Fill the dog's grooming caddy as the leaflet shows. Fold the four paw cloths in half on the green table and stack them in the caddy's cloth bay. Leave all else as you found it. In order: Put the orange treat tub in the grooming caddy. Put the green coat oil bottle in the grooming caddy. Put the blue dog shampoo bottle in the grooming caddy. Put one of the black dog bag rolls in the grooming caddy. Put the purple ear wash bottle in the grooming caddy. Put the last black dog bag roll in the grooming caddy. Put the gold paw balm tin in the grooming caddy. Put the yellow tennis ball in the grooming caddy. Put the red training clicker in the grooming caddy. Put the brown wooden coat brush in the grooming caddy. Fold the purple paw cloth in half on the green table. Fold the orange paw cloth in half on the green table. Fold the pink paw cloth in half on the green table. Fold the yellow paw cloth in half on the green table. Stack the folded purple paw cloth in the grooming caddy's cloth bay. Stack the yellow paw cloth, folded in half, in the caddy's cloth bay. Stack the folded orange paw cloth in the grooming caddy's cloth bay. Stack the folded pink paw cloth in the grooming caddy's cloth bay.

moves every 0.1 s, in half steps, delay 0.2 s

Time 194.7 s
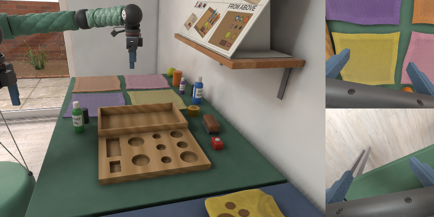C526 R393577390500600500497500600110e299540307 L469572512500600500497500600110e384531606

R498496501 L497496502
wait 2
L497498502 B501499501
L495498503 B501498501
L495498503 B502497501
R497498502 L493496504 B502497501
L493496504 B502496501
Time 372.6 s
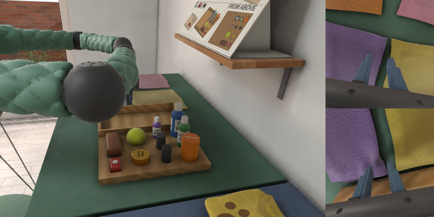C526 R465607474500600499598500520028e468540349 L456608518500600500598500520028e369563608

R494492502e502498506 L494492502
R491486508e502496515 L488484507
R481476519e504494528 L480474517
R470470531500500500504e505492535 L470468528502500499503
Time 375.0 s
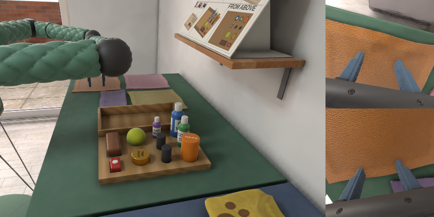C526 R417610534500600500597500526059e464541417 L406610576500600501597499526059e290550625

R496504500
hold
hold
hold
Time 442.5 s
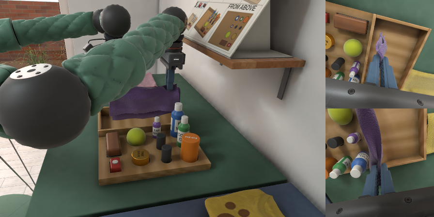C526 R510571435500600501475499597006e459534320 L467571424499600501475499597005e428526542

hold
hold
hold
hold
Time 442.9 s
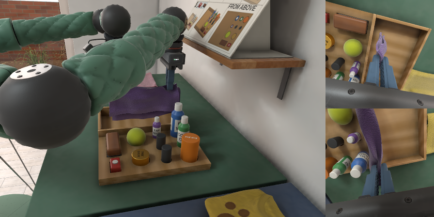C526 R510571435500600501475499597006e459534320 L467571424499600501475499597005e428526543

hold
R498500501 L498500501497498499500
R497506499499498498500 L497504499496498498500
R497514499 L497512499
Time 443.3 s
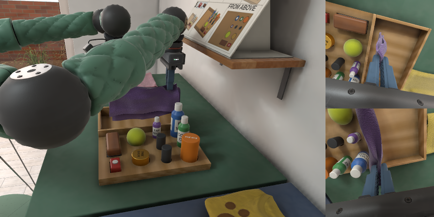C526 R510571435500600501475499597006e459534320 L467571424499600501475499597005e428526543

R496520498 L496520498
R498528497 L497532495
R497538495 L497538495
R497542495 L497540495
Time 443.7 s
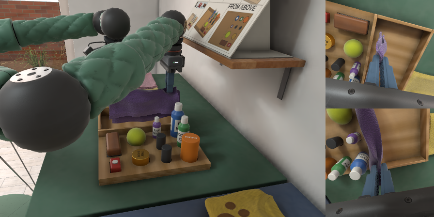C526 R510574435500600500474500597006e459535320 L467574424500600500474500597005e428528543

R498538497 L495538496
R493532507 L493534507
R490526521 L490528521
R488518534e513508532 L488520534
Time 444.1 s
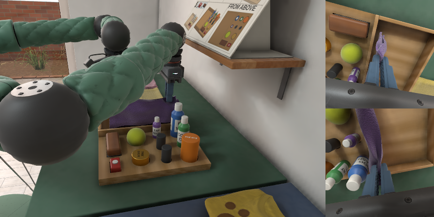C526 R510583433500600500474500597006e459540318 L467584422500600500474500597005e429534543

R489512538 L487514536e488516529
R487512536 L487510536e486510530
R487514536 L486512535
R486518535 L486518535
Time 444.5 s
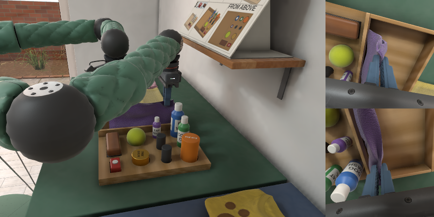C526 R508588439500600500474500597006e460540322 L466588428500600500474500597005e427537548

R489516535 L489518535
R489520535 L488520534
R488522534 L488522534
R489524531 L489524531
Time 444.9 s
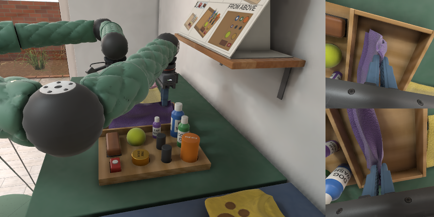C526 R506592447500600500474500597006e463543329 L463592436500600500474500597005e422539557

R490526530 L489526528
R491528527 L491528527
R492528524 L492530524
R492532521 L491532523
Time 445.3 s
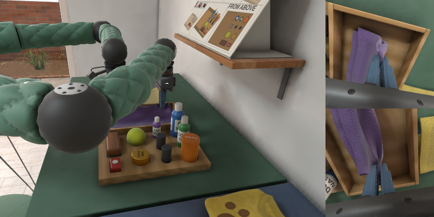C526 R504598454500600500474500597006e465546334 L462598443500600500474500597005e420543562

R493534519 L491532520
R494528513 L492528514e494518509
R495520510 L495522510
R495512508 L497512507
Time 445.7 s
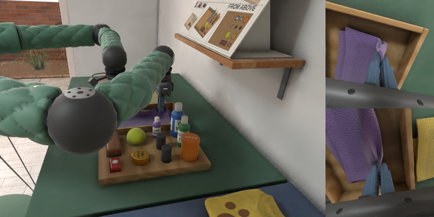C526 R503605458500600500474500597006e466549337 L461605447500600500474500597005e417547565

R496508505 L496508505
R498502504
hold
hold
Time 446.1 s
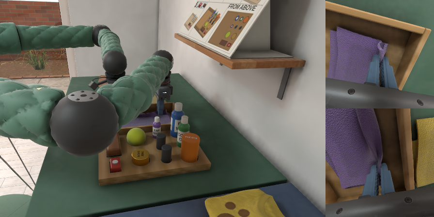C526 R503608459500600500474500597006e466550338 L460608448500600500474500597005e417547566

hold
R498496504500500500510 L497498502500500500511
R495494508500500500518 L496496505500500500519
R495492508 L495494508
R495490508 L496490509
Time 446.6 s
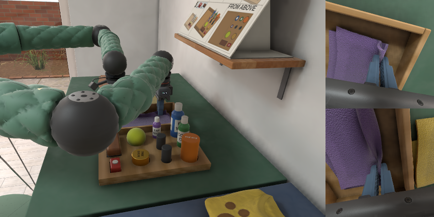C526 R503609459500600500474500597011e466550338 L460608448500600500474500597005e417548566

R495484508 L495484508
R495478508 L495478508
R495470508 L495470508
R495464508 L495464508
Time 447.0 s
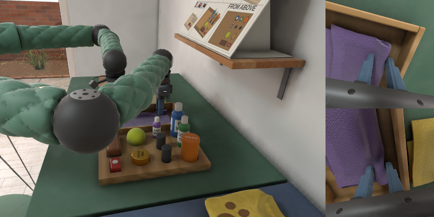C526 R502607461500600500474500597024e466550339 L460607450500600500474500597024e416547568

R496462509 L495462508
R496466509 L496468509
R497478507 L497480507
hold
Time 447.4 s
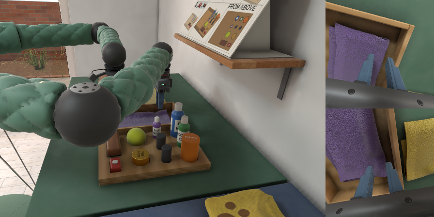C526 R502600462500600500474500597024e467546341 L459600451500600500474500597024e415543569

hold
L498496501
hold
R496496500
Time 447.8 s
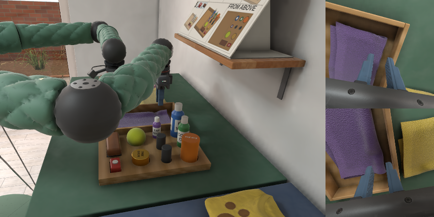C526 R502598463500600500474500597024e467546341 L459599452500600500474500597024e414543570

hold
R496496500
hold
hold
hold
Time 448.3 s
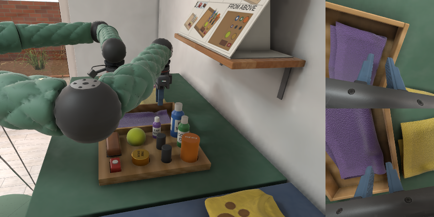C526 R501598463500600500474500597024e467546341 L459598452500600500474500597024e414543570

R498498501500502500500 L498498504500502500500
R499498503498506501500 L496496509500506500500
R500498504498510501500 L497496521500512500500
R503496508500514500500 L498496530500516500500
R505496508500522500500 L500498540500522500500e480502525
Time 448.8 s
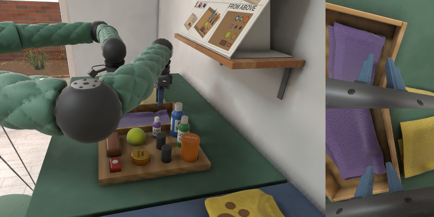C526 R502598463500600500477500597024e467546341 L459598453500600500477500597024e414543570

R506498510499526498503e505504523 L499498548500526500503
R506498510499528498500e504500521 L500496552500528500500
R505496511500528500504 L501496554500528500505
R501498509500528500500 L503500553500528500500
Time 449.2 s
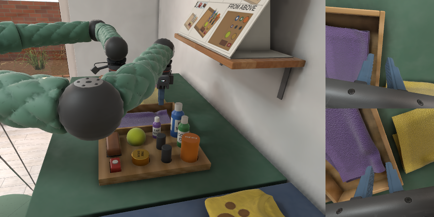C526 R504598465500600500496500600025e467545344 L460598463500600500496500600027e408542578

R503496508500528500500 L505498553502528499500
R502496511500528500500 L506498551502528499500
R502498511500530500505 L507496552500528500504
R498498511500528500500 L509498551500528500500
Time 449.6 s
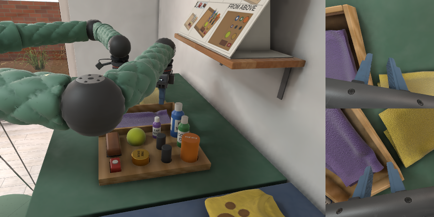C526 R505598467499600500516500599028e468545346 L461598474500600500517500599029e401542585

R496496509502528499500 L509498551500528500500
R496496509502528499500 L510496550500528500500
R496498509500528500504 L510496550500528500504
R495498510500528500500 L513496551502528499500
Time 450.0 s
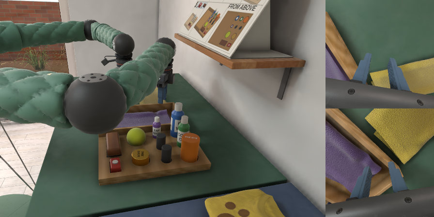C526 R504598469500600500536500593033e468545348 L464598485500600500536501593033e395544591

R495498510500528500500 L512498549502528499500e478500518
R493496511500528500500 L514496548500528500500
R493496511500528500504 L516496547500528500504
R491496513499528498500e504500521 L517498546500528500500
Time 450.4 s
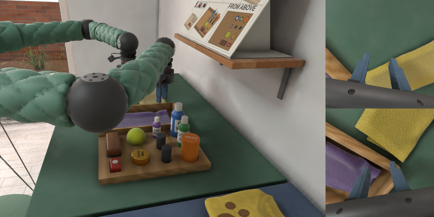C526 R504599472499600500555500584037e469546350 L467598496500600500555500584037e390543596

R491500513500528500500e504502521 L517500546500528500500
R491498513500528500500 L520500547500528500500
R492502514500528500504 L522502545502528499505
R494502516500528500500 L526500545502528499500
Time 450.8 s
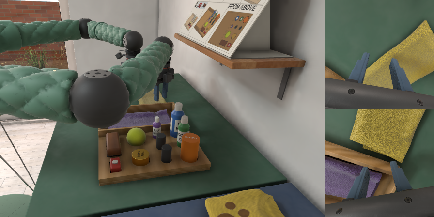C526 R502599475500600500571500571041e469545353 L471599506499600499571501570041e386543599

R492504517500528500500 L526502545500528500500
R493506519500528500500 L528506544500528500500
R496506519500528500500 L531508542501528497500
R498510520502528499500 L536510541502528499500
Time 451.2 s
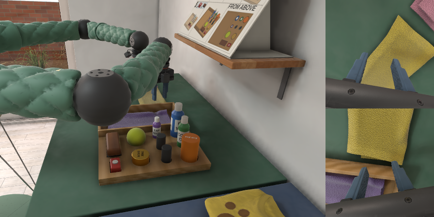C526 R501600479500600500582501557045e470546356 L476600515499600499583501556046e384544600

R499512522502528499500 L537512540500526500500
R503516524500526500500 L542514540500526500500
R511516524500524500500 L545516538502524499500e522508486
R520520520500518500500 L547518529502520499500
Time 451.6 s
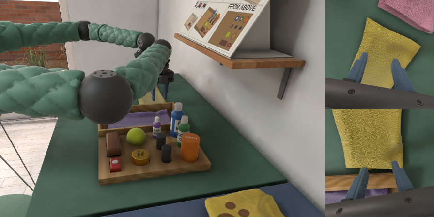C526 R502603484499600500593501537045e470548361 L486603525499600499593501536046e384547600

R528522515502514499500 L547522522502514499500
R524522508 L532524513
R514522503 L517522504499502498500
R503516501500500500500 L504514500
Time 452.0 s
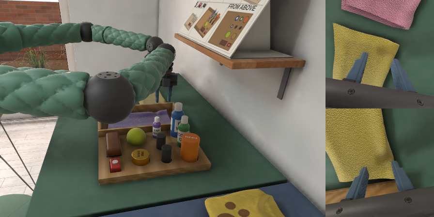C526 R507608488499600500596500527045e470551366 L495609530499600500596501526046e388548597

R499508498 L502508499
R499502498 L499502498502500499500
hold
hold
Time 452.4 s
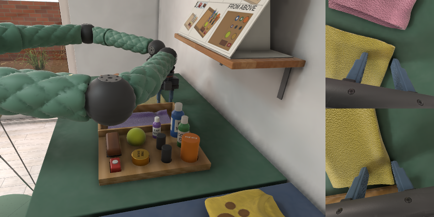C526 R508611488499600500596501526045e470552367 L496611531500600499597500526046e388550597

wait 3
R500496496 L500496496
L501496494
hold
R499498498 L499496498
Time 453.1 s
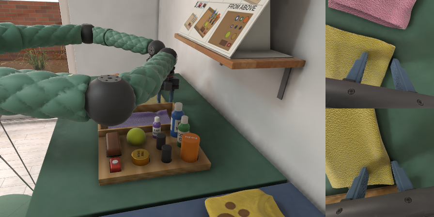C526 R508611488499600500596501527045e470552366 L496611530500600500597500526046e388550597

hold
hold
R499498498 L498498497
R499500498 L498500497
R499502498 L499502498
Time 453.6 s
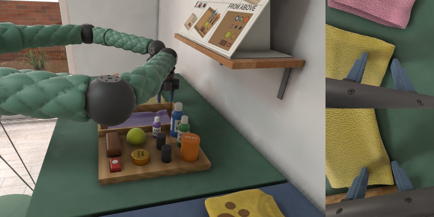C526 R508612488499600500596501527045e470552367 L496611530500600500597500526046e388550597

R498502497 L499502498
R498502497 L499502498
R499502498 L499502498
R499502498 L499502498
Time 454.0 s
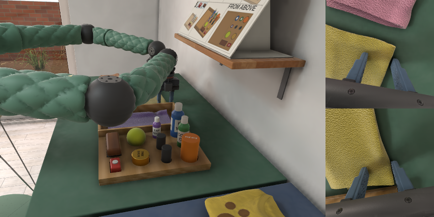C526 R508612488499600500596501527045e470553366 L496612530500600500597500526046e388550597

L499502498
hold
R499502498
L499502498
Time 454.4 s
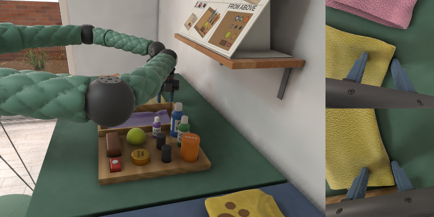C526 R508613488499600500596501527045e470553367 L496613530500600500597500526046e388551597

R499502498499500498497 L499502498500500500496
hold
R502502499502500499495 L502500499502500499493
R504502500 L504500500
R506502498500502500496 L507502500502500499495
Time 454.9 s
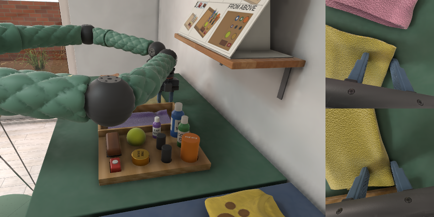C526 R508613488500600499596501527038e470553367 L496613530499600499597501526038e389551597

R507502500
R507502500501500497495 L506500501499500498496
L506500501
R504500500502500499495 L506500501501500497495
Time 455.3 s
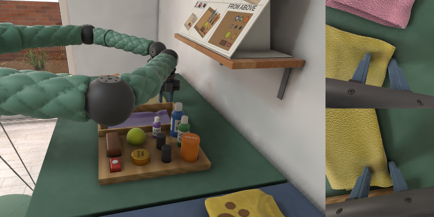C526 R509613488499600500597501526031e470553368 L497613530499600500597501526031e389551596

R506502498 L504500500
R506502498501500497495 L507502500502500499495
R506502498 L507500500
R506502498501500497495 L506500498502500499496
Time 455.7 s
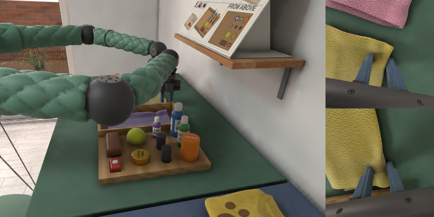C526 R509613489499600500596501526024e470553368 L498613531500600500597501526023e389551596

R506502498 L504500500
R506502498500500500494 L504500500499500498495
R509502499 L504500500
R508502497501500497494 L506502498501500497495
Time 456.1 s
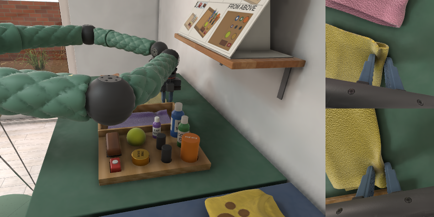C526 R510613489499600500596501526016e471553369 L499613531499600500597501526015e390551595

R508500497 L506500498
R508502497501500497494 L506500498502500499496
R508502497 L507502500
R506502498500502500493 L506500501501500497494
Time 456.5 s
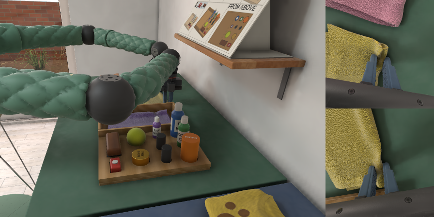C526 R511613489499600500596501527013e471553369 L500613531499600500597501526011e391551595

L504500500
R505504497501500497494 L503502501
R504502495501500497494 L502500499500500500500
R504502495501500497495
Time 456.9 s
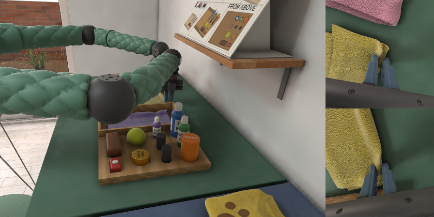C526 R512613489499600500597501526011e471553370 L500613531500600500597500526008e391551595

hold
hold
R502502496 L502502499
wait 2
R500500496 L497496499502500496500
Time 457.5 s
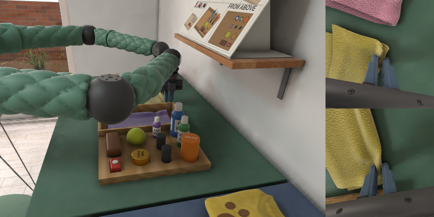C526 R512612489500600500597500526011e471553370 L501613531499600499597501526008e391551595

R496496493 L493490497
R487486491 L485482495
R478474488 L477470493
R467460485 L466458488
R460452485 L461452487
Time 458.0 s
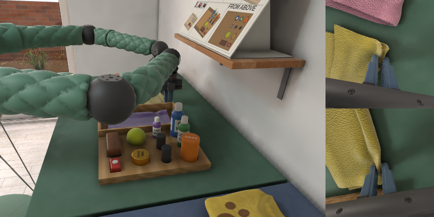C526 R511612489500600500597500526009e471552368 L500612531500600500597500526008e390551596

R455450486 L456452487e488482510
R457452485 L456450487
R460452485 L459450488
R460452485 L459452488
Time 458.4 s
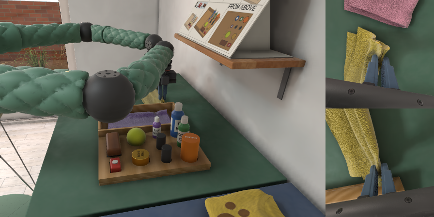C526 R503603487501600500597499526008e470548364 L492603529501600500597499526008e386547599

R458452486 L459452488
R458450486 L458450486
R458448486 L455448486
R457450485 L457450485
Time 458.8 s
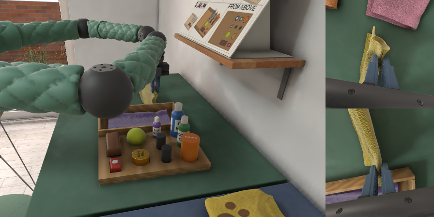C526 R494592485500600500597500526008e470543359 L482592527501600500597499526008e380542603

R457452485498498501500 L457450485e490484506
R460450485 L457450485500498500500e492478503
R462448484500498500500 L456450483500496500500
R461452480500496500500 L454450479501496502500
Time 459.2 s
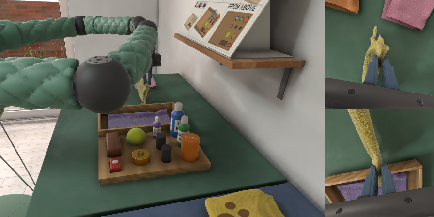C526 R485582482500600500596500527008e469537357 L473582524501600500597499526008e376537605

R474452474500490500500 L457450470501490502500
R483460466498484501500 L461458461500484500500
R500472462498478501500 L471472450500478500500
R516484462500474500500 L481484444500474500500
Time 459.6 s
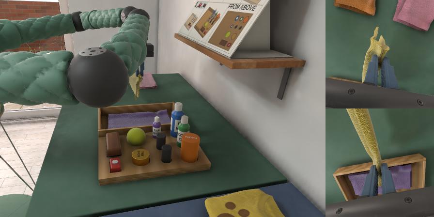C526 R479573478501600500595499532008e468534352 L464573519501600500595499532008e374533606

R526494460500472500500e496506472 L488494439501472502500
R529498460500470500500e497508476 L491496442501472502500
R529496463500470500500e497510476 L491496442500470500500
R527498464500470500500e497512481 L492496439500470500500
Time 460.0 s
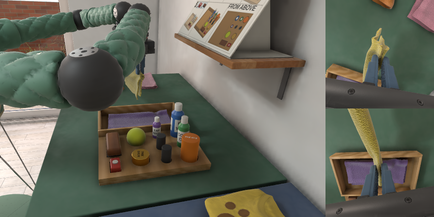C526 R482570470501600500587499549008e467533345 L461570508501600501587499549008e380531602

R529496463500470500500 L493496436500470500500
R527498464500472500500 L494498435500472500500
R526498467500472500500 L495498437500472500500e542492466
R526496467499470498500 L494496435500470500500
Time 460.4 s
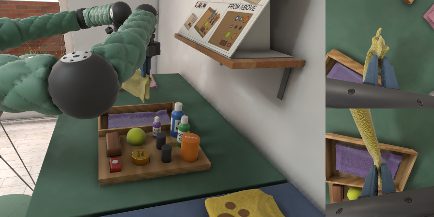C526 R487570464500600500576500565008e466534340 L459570497501600501576499564008e386529598

R525496468499470498500 L496496434500470500500
R523496469500472500500 L497498436500472500500
R523498469500472500500 L499498434500472500500
R522496472500472500500 L500496433500470500500
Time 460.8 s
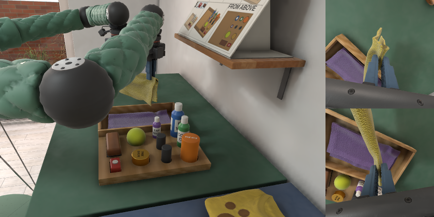C526 R494570456500600500559500581008e464536334 L459570482501600501559499581008e396526588

R521496473499470498500 L500496433498470501500e546494452
R519496474499470498500 L500498433498470501500e543488452
R517498475500472500500 L503498434500472500500e543492452
R520498475500472500500 L505496433499472498500
